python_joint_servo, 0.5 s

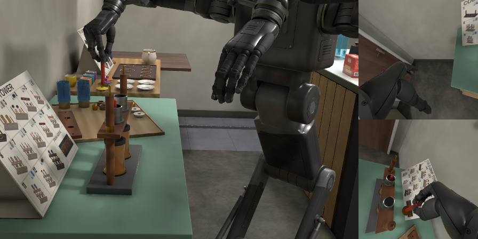R joints 110 78 -105 117 78 -60 31, 443 -336 322, 0 0 -100, 98 20 0, 2, tips 15 36 124, 24 52 126, 6 54 125, -10 42 56, -22 41 51. L joints 114 49 -109 109 71 -66 66, 511 199 344, 0 0 -100, -100 0 0, 96, tips 15 12 123, 21 -106 124, 4 -106 125, -13 -107 122, -28 -104 102. Torso joints 377. Base. Camera 1139 632 528, -70 -65 -31, -69 72 4
right.servo_j([1.918, 1.367, -1.824, 2.034, 1.358, -1.046, 0.537])
right.gripper.move(0.002)
right.move_thumb(0.015, 0.036, 0.124)
right.move_index(0.024, 0.052, 0.126)
right.move_middle(0.006, 0.054, 0.125)
right.move_ring(-0.010, 0.042, 0.056)
right.move_little(-0.022, 0.041, 0.051)
left.servo_j([1.985, 0.849, -1.905, 1.899, 1.234, -1.150, 1.150])
left.gripper.move(0.096)
left.move_thumb(0.015, 0.012, 0.123)
left.move_index(0.021, -0.106, 0.124)
left.move_middle(0.004, -0.106, 0.125)
left.move_ring(-0.013, -0.107, 0.122)
left.move_little(-0.028, -0.104, 0.102)
torso.move(0.377)
base.move(0.000, 0.000, 0.000)

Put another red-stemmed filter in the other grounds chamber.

right.servo_j([1.907, 1.255, -1.787, 2.116, 1.293, -1.102, 0.744])
right.gripper.move(0.000)
right.move_thumb(0.015, 0.046, 0.121)
right.move_index(0.023, 0.047, 0.124)
right.move_middle(0.006, 0.050, 0.123)
right.move_little(-0.021, 0.041, 0.051)
left.servo_j([1.985, 0.850, -1.905, 1.900, 1.234, -1.150, 1.151])
